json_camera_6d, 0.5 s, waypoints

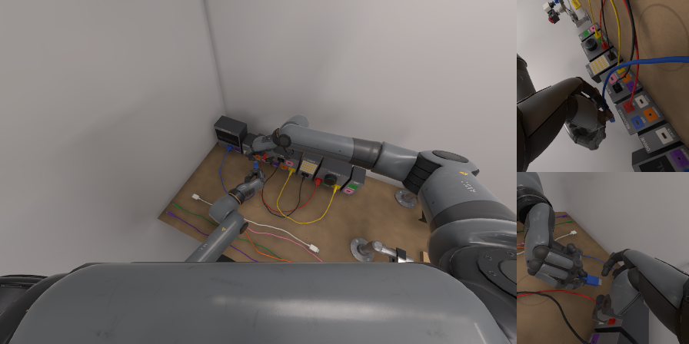R 8 -50 723, -5 53 85, -97 -22 8, 23, tips 16 19 108, 26 73 109, 6 43 69, -13 41 62. L -15 -8 714, 1 -78 63, -100 3 5, 0, tips 26 -45 121, 25 -63 123, 6 -35 76, -12 -33 68. Base. Head 0 58. Camera 1547, 0 -53 -85
{"right": {"position": [0.008, -0.050, 0.723], "rotation": [-0.234, 0.817, -0.527, -0.971, -0.224, 0.084], "gripper": 0.023, "thumb": [0.016, 0.019, 0.108], "index": [0.026, 0.073, 0.109], "middle": [0.006, 0.043, 0.069], "ring": [-0.013, 0.041, 0.062]}, "left": {"position": [-0.015, -0.008, 0.714], "rotation": [0.053, 0.628, 0.777, -0.999, 0.028, 0.046], "gripper": 0.000, "thumb": [0.026, -0.045, 0.121], "index": [0.025, -0.063, 0.123], "middle": [0.006, -0.035, 0.076], "ring": [-0.012, -0.033, 0.068]}, "base": [0.000, 0.000, 0.000], "head": [-0.001, 1.014]}

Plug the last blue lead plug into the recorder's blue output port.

{"right": {"position": [0.050, -0.072, 0.711], "rotation": [-0.235, 0.816, -0.529, -0.971, -0.225, 0.084], "gripper": 0.025, "thumb": [0.017, 0.018, 0.108], "index": [0.026, 0.074, 0.109], "middle": [0.006, 0.044, 0.074], "ring": [-0.013, 0.040, 0.067]}, "left": {"position": [-0.021, -0.019, 0.725], "rotation": [0.029, 0.654, 0.756, -0.993, -0.068, 0.096], "gripper": 0.000, "thumb": [0.027, -0.061, 0.113], "index": [0.024, -0.047, 0.117], "middle": [0.006, -0.035, 0.076], "ring": [-0.013, -0.033, 0.068]}, "base": [0.000, 0.000, 0.000], "head": [-0.001, 1.014]}
